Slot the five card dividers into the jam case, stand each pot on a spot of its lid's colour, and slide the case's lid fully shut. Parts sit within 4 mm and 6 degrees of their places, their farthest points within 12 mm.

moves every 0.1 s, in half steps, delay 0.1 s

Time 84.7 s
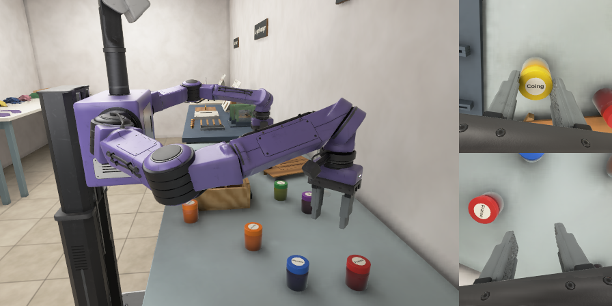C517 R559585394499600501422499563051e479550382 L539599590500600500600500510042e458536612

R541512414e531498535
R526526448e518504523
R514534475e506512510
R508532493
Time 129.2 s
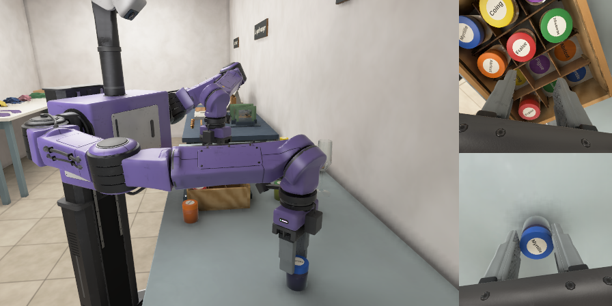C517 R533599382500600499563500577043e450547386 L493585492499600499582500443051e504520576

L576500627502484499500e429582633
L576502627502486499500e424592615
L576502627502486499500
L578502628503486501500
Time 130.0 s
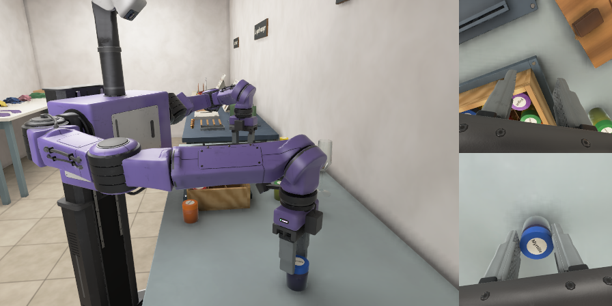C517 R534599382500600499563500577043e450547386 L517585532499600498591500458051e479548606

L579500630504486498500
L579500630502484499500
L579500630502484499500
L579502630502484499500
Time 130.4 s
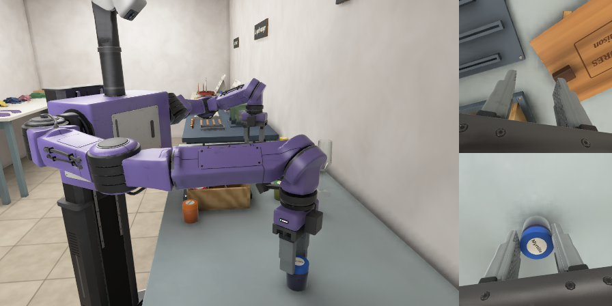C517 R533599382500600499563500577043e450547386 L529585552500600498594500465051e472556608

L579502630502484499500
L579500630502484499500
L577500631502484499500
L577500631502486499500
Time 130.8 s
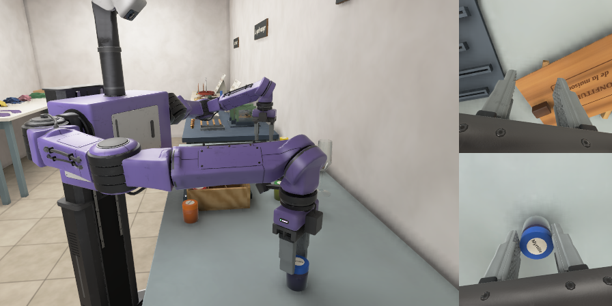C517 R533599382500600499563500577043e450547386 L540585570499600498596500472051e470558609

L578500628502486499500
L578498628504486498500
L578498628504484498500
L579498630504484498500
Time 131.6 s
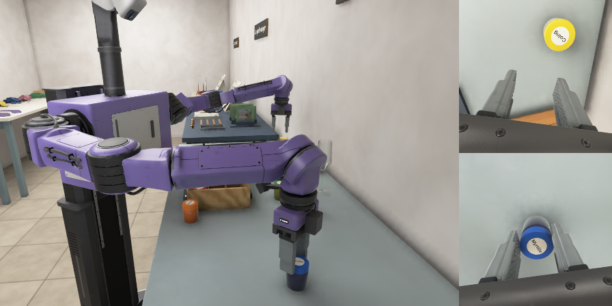C517 R534599382500600499563501577043e450547386 L565586612498600498599502489051e483544603

L540514566
L525526540
L512530519
L506522509
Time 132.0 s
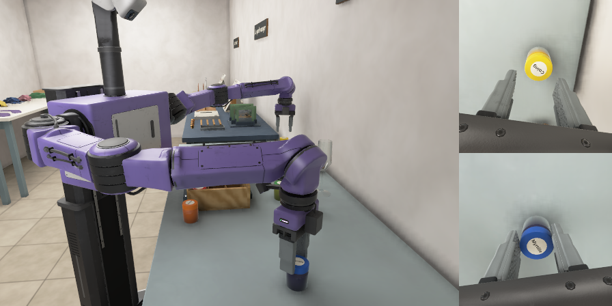C517 R534599382500600499563500577043e450547386 L569589620499600498600501492051e489540599

hold
hold
hold
hold
R495476515e496496495
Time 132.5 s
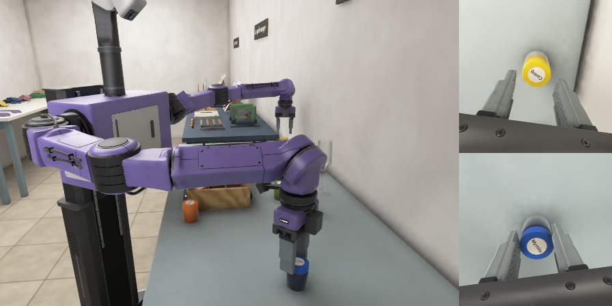C517 R534599382500600499563500577043e450547386 L570591621500600499600500492051e489540599

R491448530e492484490
R483418554e485468485
R476402574e488456486
R471400592e487452488
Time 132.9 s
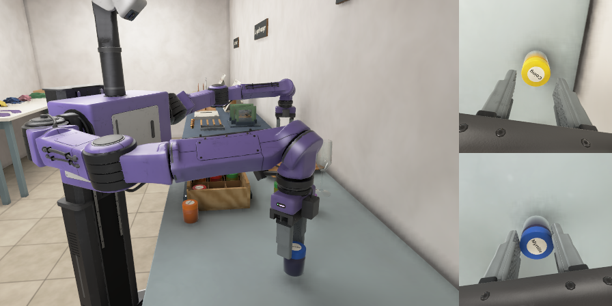C517 R532591387500600499563500577043e449545385 L570591620500600499600500492051e489540599

R467408604e489450494 L500500500
R463430617e492460497
R459454627
R457476634
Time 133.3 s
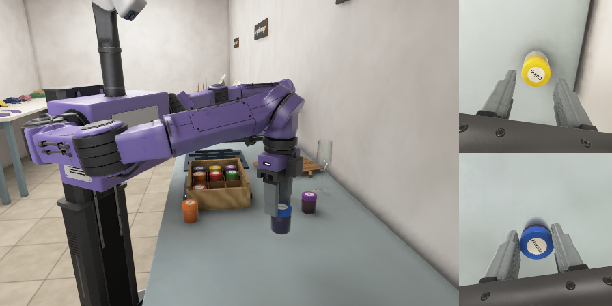C517 R527578403500600499563501577043e447538383 L570591621500600499600500492051e489540599

R456488637
R455496639e512482519
R455498639503502501500e520484527
R455500639e521488530
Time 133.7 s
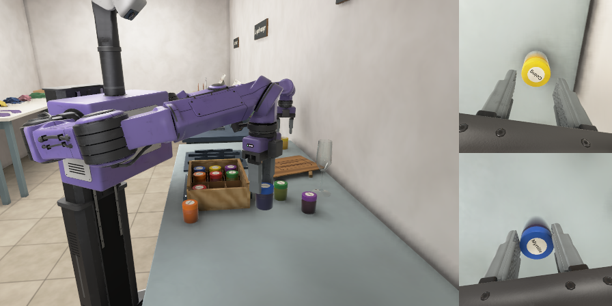C517 R519576427500600499563501577043e448533385 L570591621500600499600500492051e489540599

R455498639e524482538
R455498639e527478545
R455498639e530478553
R456498637e530478557
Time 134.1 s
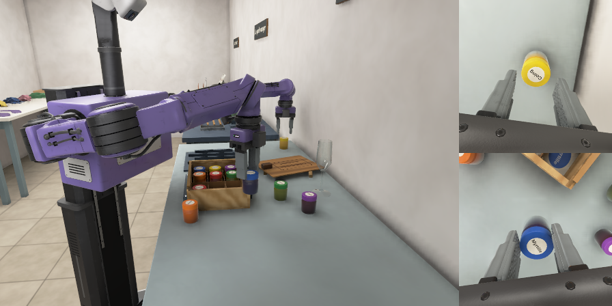C517 R512576449500600500564500577043e452530392 L570591621500600499600500492051e489540599

R459500631e529478561
R463500615e526482558
R471500592e520486550
R481504560e514494533
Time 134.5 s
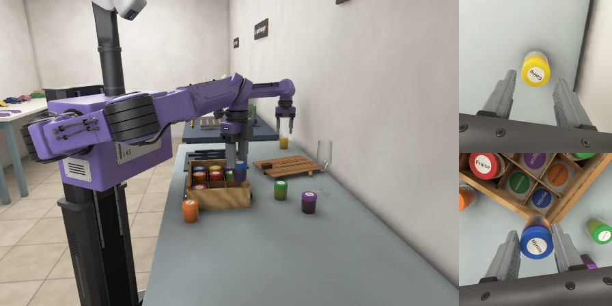C517 R506576468500600499564501577043e456527401 L570591621500600499600500492051e489540599

R489512532e509506518 L499498498
R496532512e509522505
R499552503
R499562498
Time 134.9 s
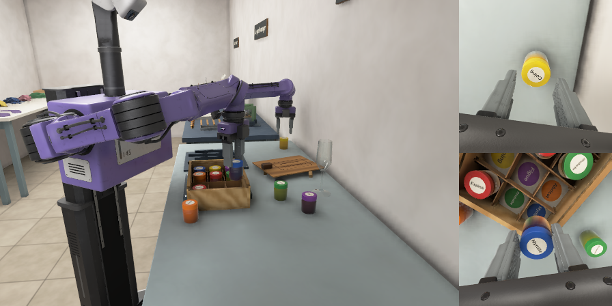C517 R505580472500600500564500577043e457529403 L570591621500600499600500492051e489540599

R497558499
R497540499
hold
R500508500
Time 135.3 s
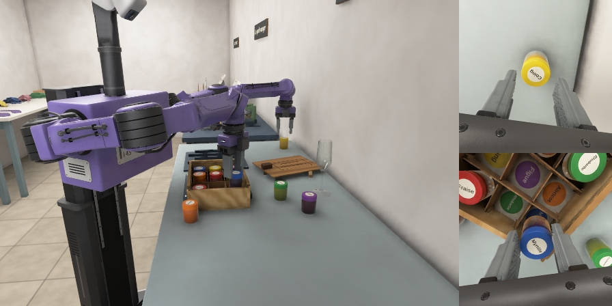C517 R505588472500600500564500577043e458533403 L570591620500600499600500492051e489540599

hold
hold
hold
R500510500500498500500
R499520498e504520500
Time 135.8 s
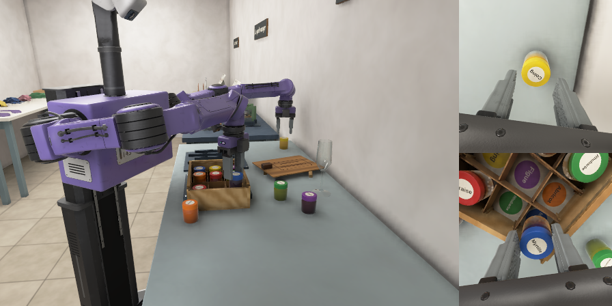C517 R505588472500600500564500577043e458533403 L570591621500600499600500492051e489540599

R499530498
R499534498
R500534500
R500528500
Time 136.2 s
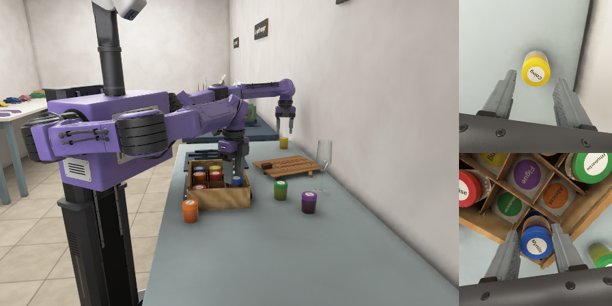C517 R505593472500600500563500577043e458537402 L570591620500600499600500492051e489540599

R498524501
R500520500
R499514498
hold
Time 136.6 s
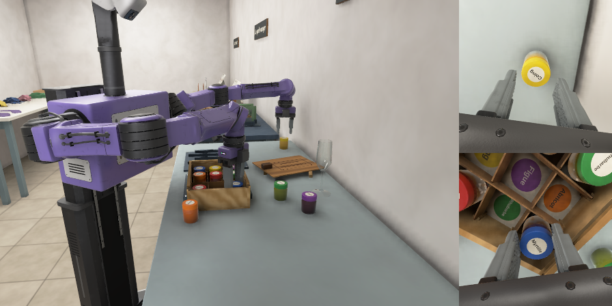C517 R505597472500600500563500577043e459538402 L570591621500600499600500492051e489540599

hold
hold
hold
R500500500500500500503
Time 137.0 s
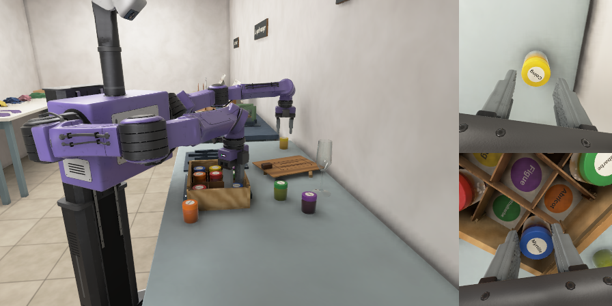C517 R505598472500600500563500577043e459539402 L570591621500600499600500492051e489540599

hold
R500482500e501498502 L500504500502500499500
R500448500e496474500 L500516500
R497426499e494460500 L500526500
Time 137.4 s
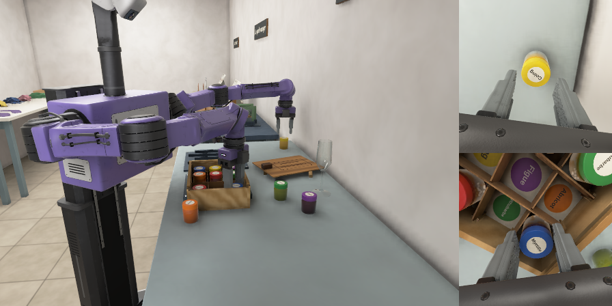C517 R505595472500600500563500578046e459538402 L570591621500600500600500492051e489540599

R497424497e494458500 L500534500
R487442484 L501536502
R472466464 L500534500
R455484436e462488433 L500526500
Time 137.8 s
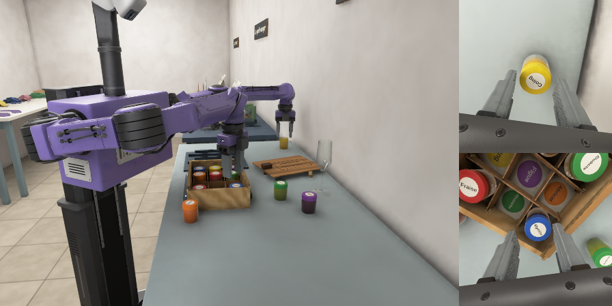C517 R503585470500600500563500578046e457532400 L570597621500600500600500492051e489541599

R436496412e443496407
R423498395e430502397 L497504499502500499490
R415500386e415504392
R412500385e402506393
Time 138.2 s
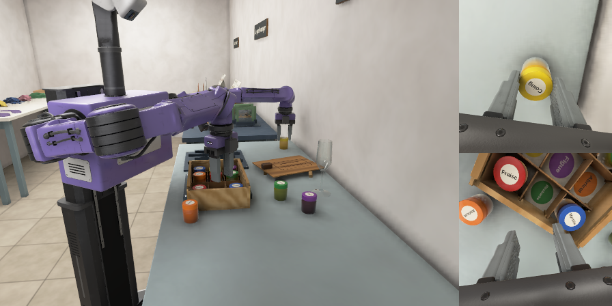C517 R494584458500600500563500577046e450531389 L570599621500600500600500492042e489542599

R411502383e392508399 L500500500
R411500383e382510408
R411500383e375514417
R411500383e367516427
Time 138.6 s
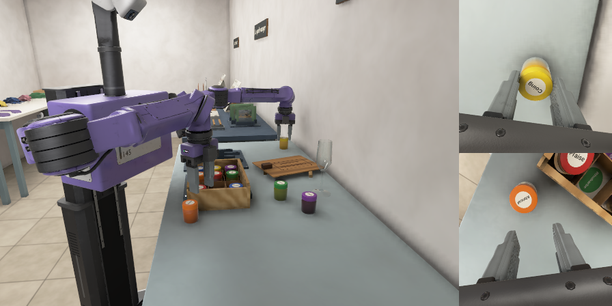C517 R481584439501600500563499577046e434533372 L570599621500600501600500492043e489542600

R411500383e358520437
R411502383e350522449
R411502383e342526461
R411502383e337526476
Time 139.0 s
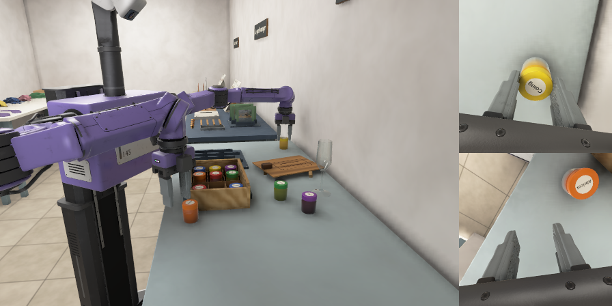C517 R466584418501600500563499577046e406537359 L570599621500600501600500492043e489542600

R411500383e337530491
R411500383
R411500383
R412500385
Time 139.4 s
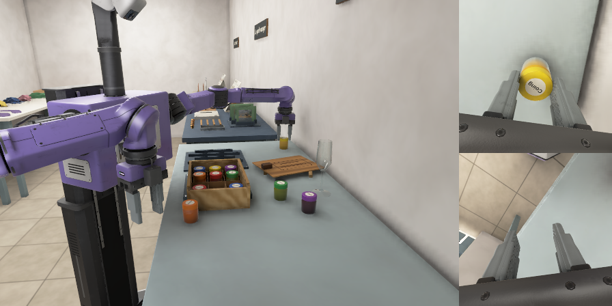C517 R454584402501600500563499577046e386540358 L570599621500600501600500492043e489542600

R414500384
R420500394
R431502409
R449502434
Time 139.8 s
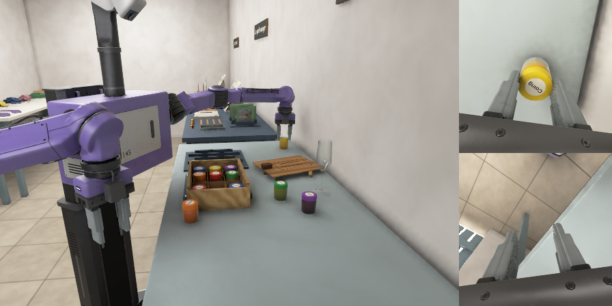C517 R440584383500600500563499577046e359546365 L570599621500600501600500492043e489542600

R471502460
R485500480
hold
hold
